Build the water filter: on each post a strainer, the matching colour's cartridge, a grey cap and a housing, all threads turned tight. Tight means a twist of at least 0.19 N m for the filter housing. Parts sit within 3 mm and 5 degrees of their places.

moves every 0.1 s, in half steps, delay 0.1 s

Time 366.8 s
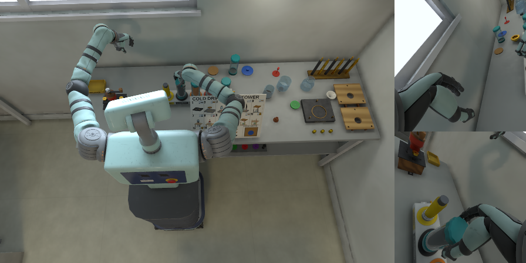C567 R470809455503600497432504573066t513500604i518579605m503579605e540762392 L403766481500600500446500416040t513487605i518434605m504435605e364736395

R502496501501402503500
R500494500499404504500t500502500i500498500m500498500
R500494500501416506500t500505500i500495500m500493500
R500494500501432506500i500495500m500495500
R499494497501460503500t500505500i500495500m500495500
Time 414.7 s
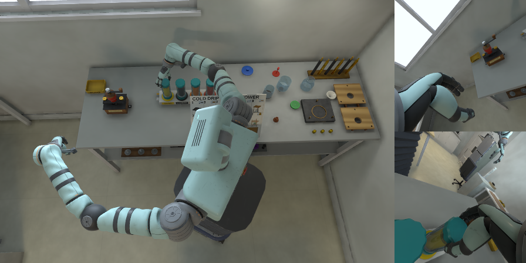C567 R448809456500600499424500435053t512508604i518573605m503574605e520755431 L349766340500600500547500412040t513487605i518434605m504435605e404736263

R504498498503594499500
R504498498500602500500
R502498497499600502500
R502500494500598500500
R500500493500598500500
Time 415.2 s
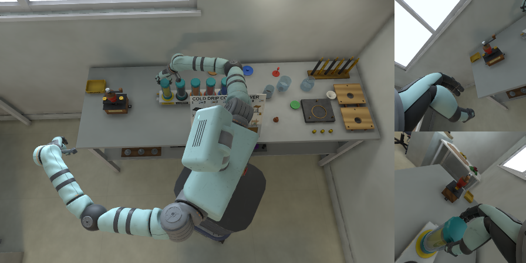C567 R448809456501600500402501519053t512509605i518574605m504574606e540751434 L349766339500600500547500412040t513487605i518434605m504435605e405736263

R501498496502600501500t503514498i499487499m500492499e486532488
R499498497502604501500
R499498497502606501500
R499498497502606501500
R499498497501606498500
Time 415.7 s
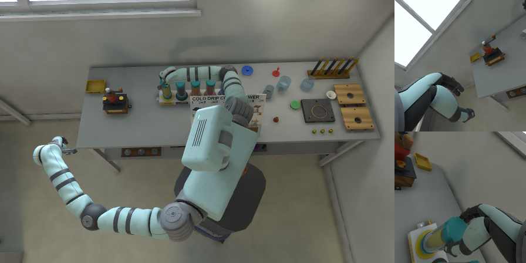C567 R448810456500600499451500587053t513508604i518573605m503573605e534758431 L349766340500600500547500412040t513487605i518434605m504435605e405736263

R499496497501604498500i499489500m500495500
R498496496501592498500t500508500i499495500m500498500
R499496497501576498500t500501500i500501500m500501500e422514466
R499496497501550498500t501499500i500501500m500501500
Rt501499500i500502500m500502500
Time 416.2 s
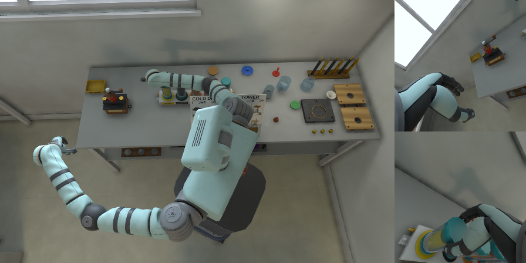C567 R447810456500600500538500592054t512507604i518573605m503574605e513767422 L349766339500600500547500412040t513487605i518434605m504435605e405736263

R502496497502504501500t501498500i500502500m500502500
Rt500496500i500503500m500503500
Rt500494500i500505500m500505500
R501498498500488500500i500503500m500503500
R501498498500464500500
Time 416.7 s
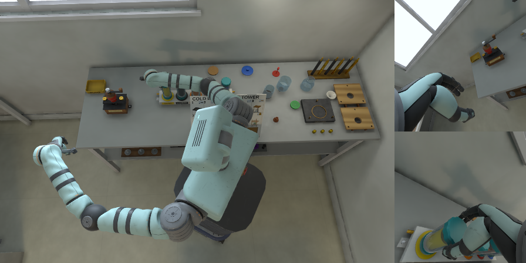C567 R447810456500600500546500589063t513503604i518578605m503578606e511768420 L349766339500600500547500412040t513487605i518434605m504435605e405736263

R503496499500438500500i499499500
R506496499500414500500
R507496497500400500500
R505496496500394500500
R504496498497394501500
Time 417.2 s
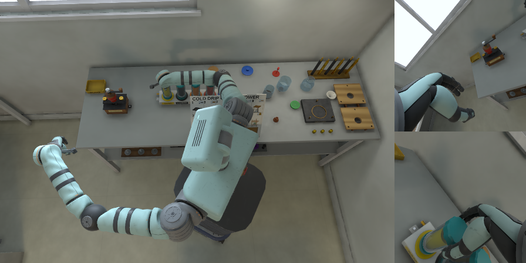C567 R448810455501600501474499596067t513500604i518579605m503579605e527763428 L349766339500600500547500412040t513487605i518434605m504435605e404736263

R503496499497394501500
R501496498499396502500
R503496499499398502500
R503494502499400502500
R502494504499402502500
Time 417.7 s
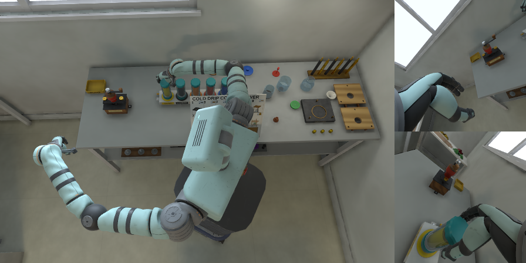C567 R448810455501600500408501539067t513500604i517579605m503579605e541751434 L349766339500600500547500412040t513487605i518434605m504435605e405736263

R501494503499400502500
R500494500499398502500
R498494499499400502500t499505500i500496500m501496500
R499494497499416502500t499506500i500495500m501491500
R501494496500438500500t500506500i500495500m500495500
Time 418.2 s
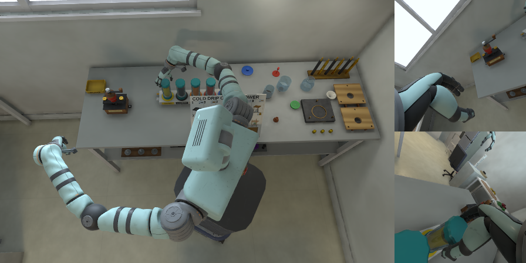C567 R448810456499600500420499441063t513502604i517577605m503577605e527754432 L349766340500600500547500412040t513487605i518434605m504435605e405736263

R501494496501468498500t500505500i501500500m500500499
Rt500501500i500499500m500500499
R504496498500500500500t500506500i500496500m500498499
R504496498t501512500i500491500m500495500
R502496497500508500500t501515499i500489500m500494500
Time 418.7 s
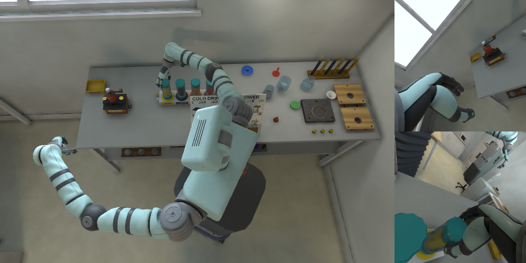C567 R448810456499600499434499425055t512507604i518575605m503575605e517753430 L349766339500600500547500412040t513487605i518434605m504435605e404736263

R501496498501532498500
R502498497501560498500t501515499i499489500m500493500
R504498498502584501500
R504498498502598501500
R504498498500600500500
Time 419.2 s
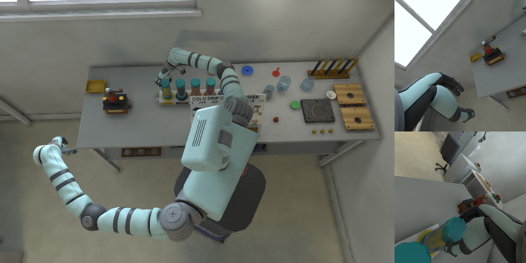C567 R448810456501600500405501468053t513508605i518574605m503573605e531754433 L349766339500600500547500412040t513487605i518434605m504435605e405736263

R502498497500596500500
R502500494499594502500e519496500
R502500494499594502500
R499498497502600501500
R499498497503604499500
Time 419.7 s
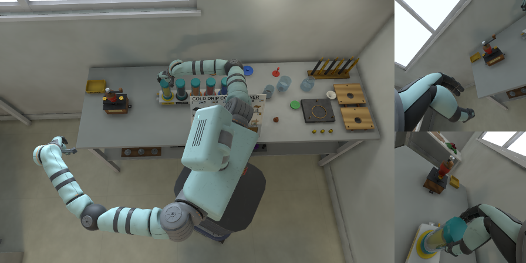C567 R448810455500600499417501556053t512509605i518574605m503574605e541751434 L349766340500600500547500412040t513487605i518434605m504435605e405736263

R499498497503606499500
R498498499501606498500
R500498500500606500500
R501498498501604498500t501513499i499490500m501494499
R501498498501590498500t501506500i500496500m500498500
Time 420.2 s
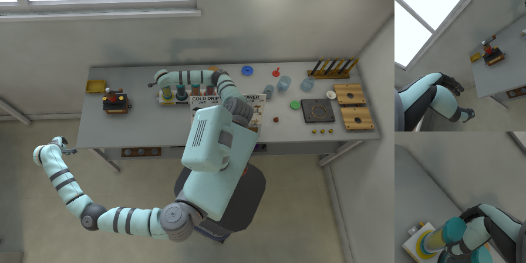C567 R447810456499600499493501600053t512508605i518573605m503573605e525762428 L349766339500600500547500412040t513487605i518434605m504435605e405736263

R499498497501572498500t499500500i500501500m500501500
R501498498501544498500t500499500i500502500m500502500
R502496497501516498500t500499500i500502500m500502500
Rt501498500i500502500m500502500
Rt501495500i500504500m500504500
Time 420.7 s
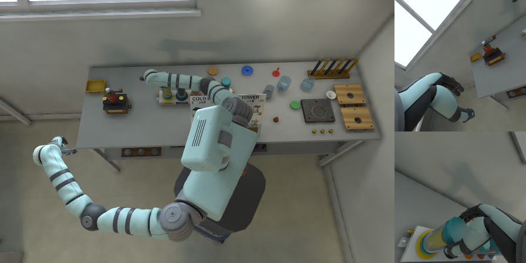C567 R447810455500600500546500589057t512506605i518576605m503576605e511767421 L349766339500600500547500412040t513487605i518434605m504435605e405736263

Rt501494500i500505500
R501496498500484500500i500502500m500502500
R501496498500458500500i500499500
R504498498500430500500
R506498499500410500500
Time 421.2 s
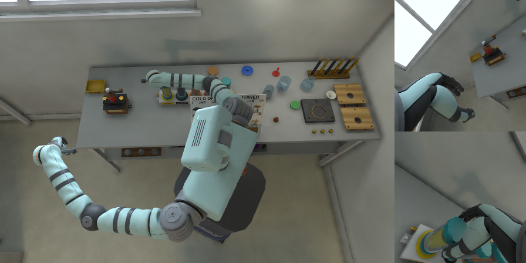C567 R447810455500600500526500597066t513500605i518579605m503579605e514766423 L349766339500600500547500412040t513487605i518434605m504435605e405736263

R506496499499398502500
R504496498499394502500
R504496498499394502500
R504496498499396502500
R503496499499396502500
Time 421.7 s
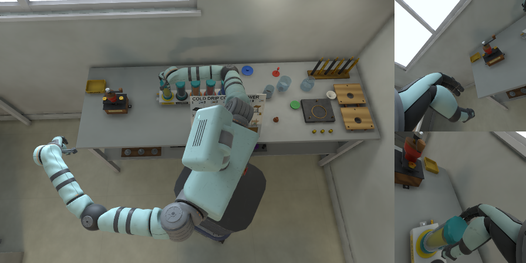C567 R448810455501600500434500575066t513500605i518578605m503579605e536757431 L349766339500600500547500412040t513487605i518434605m504435605e405736263

R503496499497398501500
R503494502499402502500
R502492504499402502500
R499494502499400502500
R500494500499396502500
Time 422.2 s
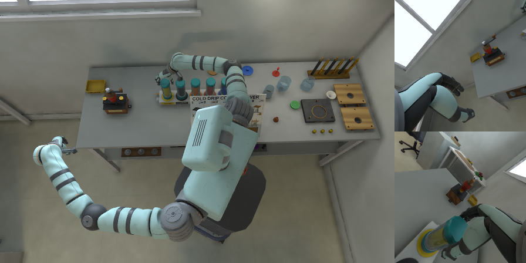C567 R449810456501600500401501489066t513500605i518578605m503579605e539751434 L349766340500600500547500412040t513487605i518434605m504435605e405736263

R499494497499402502500t500503500i500496500m500495500
R499494497499420502500t500509500
R499496497500444500500t500509500i500496500m500495500
R501496496503474499500t500503500i500501500m500499500
Rt500498500i499500500
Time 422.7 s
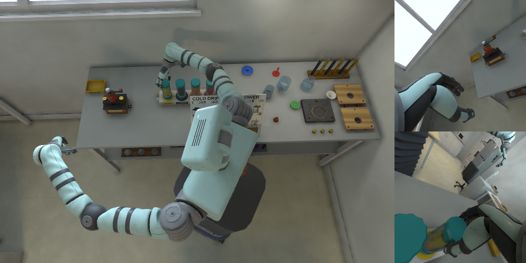C567 R448810456499600499433499426056t513507605i518576605m503574605e518753431 L349766340500600500547500412040t513487605i518434605m504435605e405736263

Rt500504500i500496500m501498500
R504496498t500511499i500492500m501496499
Rt501515499i500490500m501494499
R501496498500502500500
R502496497500524500500t501514498i499488499m500492499
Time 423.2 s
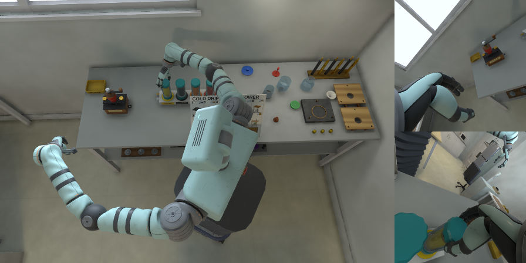C567 R448810456500600500433500425053t513508605i518574605m503574605e517753430 L349766339500600500547500412040t513487605i518434605m504435605e405736263

R502496497500552500500
R504496498500576500500i499489500
R504496498500596500500t501515499i499490500m500494500
R504496498500602500500
R502498497502598501500
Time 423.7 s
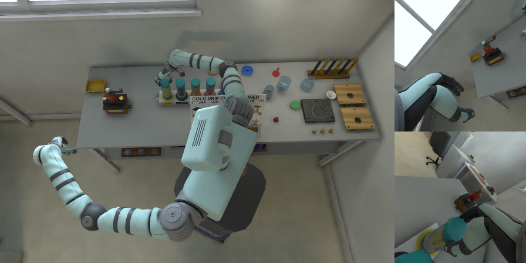C567 R448810456501600500402501481053t513508604i518574605m503573605e534753433 L349766339500600500547500412040t513487605i518434605m504435605e405736263

R502498494500594500500
R502498494499594502500e508514496
R501498496502598501500
R501498498502602501500
R499496497502604501500
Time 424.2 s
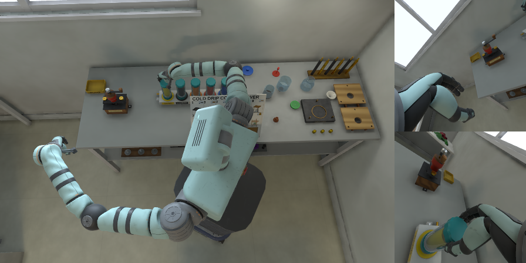C567 R448810455500600500426501567053t513509605i518574605m503574605e540752433 L349766340500600500547500412040t513487605i518434605m504435605e404736263

R499496497501606498500
R498498499501606498500
R498496499503606499500
R499496497503596499500t500508500i500495500m500497500
R501496498501578498500t500501500i500501500m500501500
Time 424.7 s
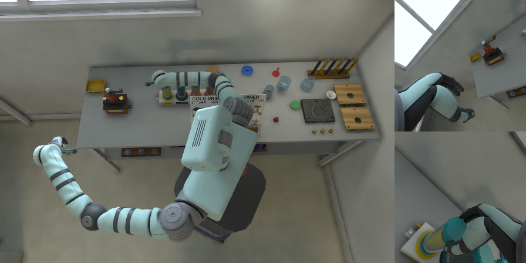C567 R447810456499600500507500600053t513508605i518573605m503573606e521764426 L349766339500600500547500412040t513487605i518434605m504435605e405736263

R501496498501552498500t501500500i500502500m500502500
R502496497501524498500t501499500i500502500m500502500
R502496497t501499500i500502500m500502500
Rt500498500i500503500m500503500
Rt500494500i500505500m500504500
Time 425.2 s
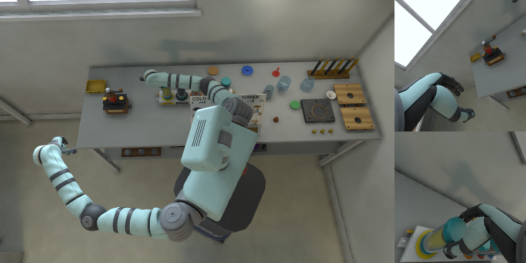C567 R447810456500600500546500589058t513506605i518576605m503576606e510767421 L349766339500600500547500412040t513487605i518434605m504435605e405736263

R501498498500490500500i500503500m501502500
R501498498500466500500i499500500
R504496498500440500500
R504496498499416502500
R506496499499400502500e584462540
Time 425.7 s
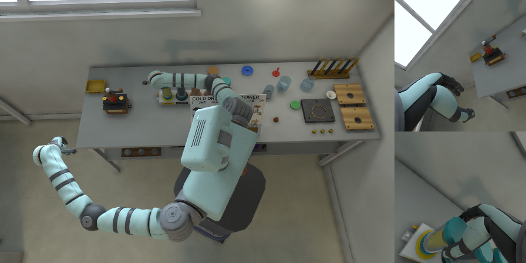C567 R447810455500600500515500599066t513500605i518579605m504579606e517766424 L349766339500600500547500412040t513487605i518434605m504435605e404736263

R507496497500394500500
R504496498500394500500
R504496498497394501500
R504496498497396501500
R503496499499400502500
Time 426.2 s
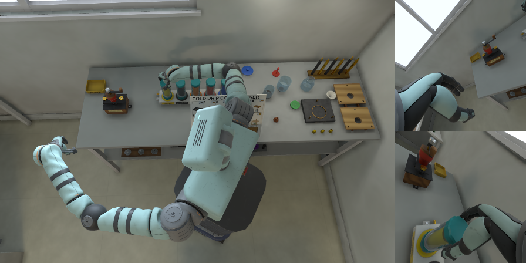C567 R448811455501600500431501572066t513500605i517579605m504579606e538755432 L349766339500600500547500412040t513487605i518434605m504435605e405736263

R503496502499404502500
R502494504499406502500
R501492503499406502500
R499494502499402502500
R498496499499400502500t500501500i500498500m500498500
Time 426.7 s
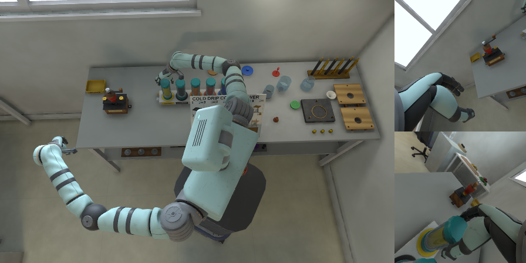C567 R449811456501600501402501479066t513500605i517579605m504579606e537751434 L349766340500600500547500412040t513487605i518434605m504435605e405736263

R498494496499410502500t500506500i500493500m500495500
R501494496499430502500t500509500i500495500
R501494496500460500500t500503500i500501500m500495500
R502494497501486498500t500503500m500500499
Rt499501500i500498500m500500499
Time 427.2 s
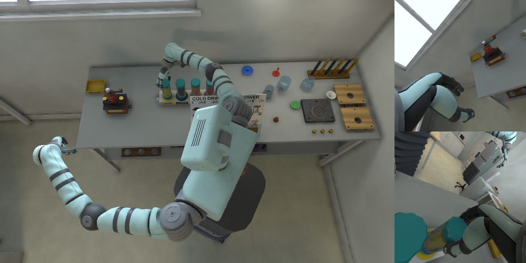C567 R448810456499600499433499425057t513506605i517576605m504574606e517753431 L349766340500600500547500412040t513487605i518434605m504435605e405736263

Rt500508499i500493500m500498499
R502496497500504500500t500513499i500489500m500495500
R502498497500524500500t501513499i500489500m500494500
R502498497501552498500t501515499i500488500m500492500
R504498498501578498500
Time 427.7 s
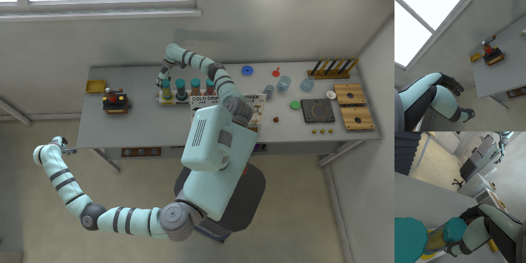C567 R448810456500600499424500435053t513508605i518574605m503574605e520754431 L349766340500600500547500412040t513487605i518434605m504435605e405736263

R504498498502596501500
R504498498502600501500
R502498497500596500500
R502500494500594500500e521484504
R502500494499594502500e508516496
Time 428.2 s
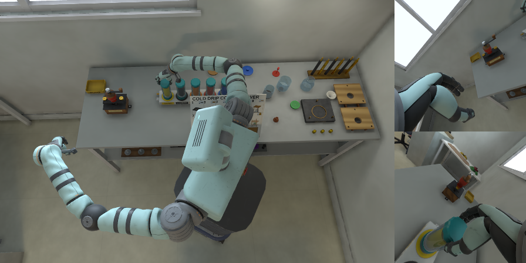C567 R448810456501600500402501517053t513508605i518574606m503573605e539749435 L349766339500600500547500412040t513487605i518434605m504435605e405736263

R501498496499598502500
R501498498502602501500
R499498497503606499500
R499498497501606498500
R498498499501606498500
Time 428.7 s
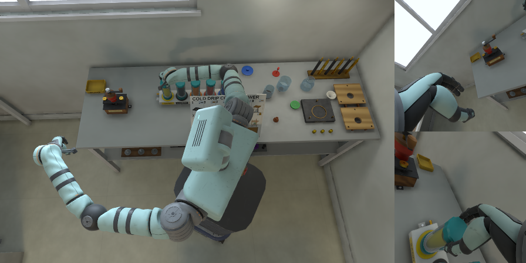C567 R448811455500600499458500591053t513508605i518574606m503573606e535756432 L349766339500600500547500412040t513487605i518434605m504435605e404736263

R498498499501606498500
R499498497501596498500t501508500i499495500m500497500
R501498498501578498500t500501500i500501500m500501500
R501498498501552498500t501500500i500502500
R502496497501524498500t500499500i500502500m500502500
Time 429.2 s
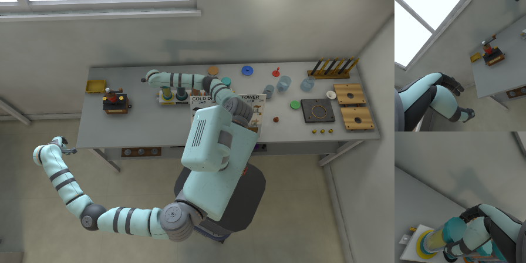C567 R447811456500600500541500591055t512507605i518574606m503574606e514766423 L349766339500600500547500412040t513487605i518434605m504435605e404736263

R502496497t501498500i500502500m500502500
Rt501497500i500503500m500503500
Rt501494500i500505500m500504500
R501496498500492500500t500495500i500503500m500503500
R501496498499470502500i499500500
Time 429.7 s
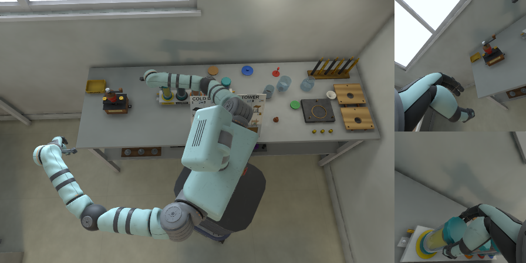C567 R447811455500600500546500589064t513502605i518580606m503578606e510767421 L349766339500600500547500412040t513487605i518434605m504435605e404736263

R504498498497446501500
R506498499497424501500i500499500
R506496499496408502500
R504496498497402501500e572462533
R504496498498402499500
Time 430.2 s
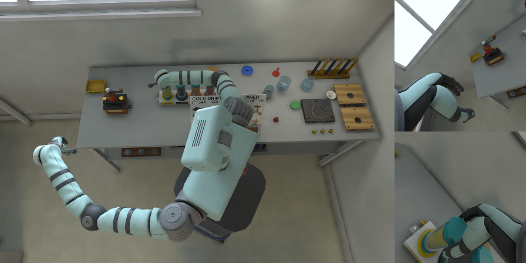C567 R447811455501600498482502598066t513500605i518579606m503579606e525763428 L349766339500600500547500412040t513487605i518434605m504435605e404736263

R503496499497402501500
R503496499499402502500
R503496499499404502500
R503496499499404502500
R503494502499404502500
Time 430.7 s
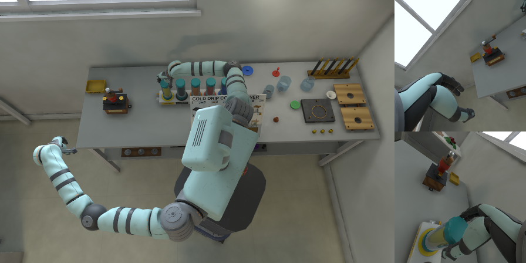C567 R448811455504600499410504543066t513500605i518579606m503579606e539753433 L349766339500600500547500412040t513487605i518434605m504435605e405736263

R501494503499402502500
R500494500498402503500
R501494498497408505500t500502500i500497500m500496500
R501496498498422506500t500508500i500492500m500491500
R499496497499442504500t500501500i499500500m501500500
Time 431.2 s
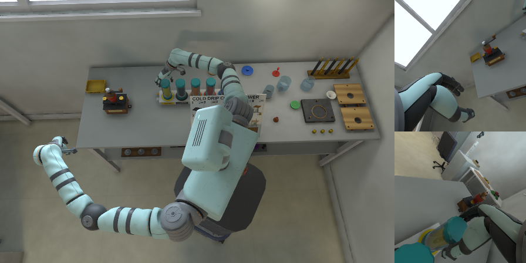C567 R448811456501600500410501457063t513501605i518577606m503577606e531754433 L349766340500600500547500412040t513487605i518434605m504435605e404736263

R501496496499470502500t500505500i500498500m501500499
Rt500509500i500495500m501499499
R504494498t501515499i500489500m500494499
Rt501514499i500490500m500494500
R501496498501508498500t501513499i500489500m500493500
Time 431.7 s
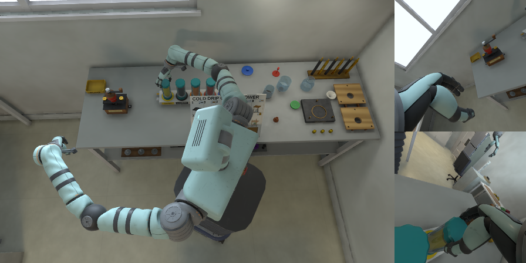C567 R448811456499600499420499440054t513508605i518574606m504575605e524755431 L349766339500600500547500412040t513487605i518434605m504435605e404736263

R501496498501528498500t501513499
R502496497502552501500i499489499
R504496498502574501500
R504498498500588500500
R502498497500592500500
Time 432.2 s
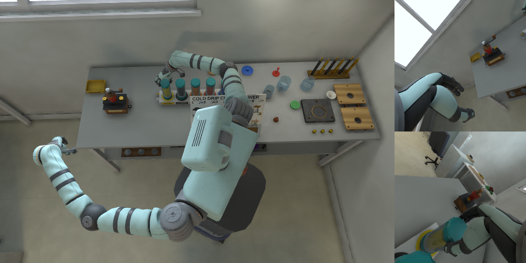C567 R448811456500600500402500481053t513508605i518573605m504574605e534754433 L349766339500600500547500412040t513487605i518434605m504435605e404736263

R502498497500592500500
R502498494500592500500
R501498496500594500500
R502498497502594501500
R502496497502590501500t501509499i500493500m500496499
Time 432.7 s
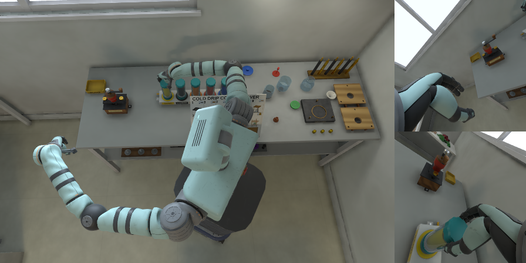C567 R448811455501600499418501557053t512508605i518573605m504574605e540751434 L349766340500600500547500412040t513487605i518434605m504435605e404736263

R501496498502574501500t500502500i500498500m500499500
R501496498502554501500t499499500i500501500m500501500
R502496497501530498500t499499500i500502500m500502500
R502496497t500499500i500502500m500502500
Rt500498500i499502500m500503500
